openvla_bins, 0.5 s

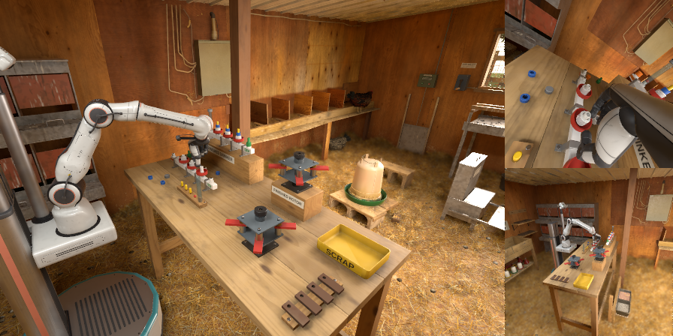R -307 -19 1435, -2 90 44, -38 -42 83, 19, tips 25 40 154, 23 98 158, 9 62 105, -14 57 94, -31 56 85. Base. Camera 1522, 0 -91 -41

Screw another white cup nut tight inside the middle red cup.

119 114 159 129 115 123 31 128 128 128 128 128 128 128 128 128 128 128 128 128 128 128 128 128 128
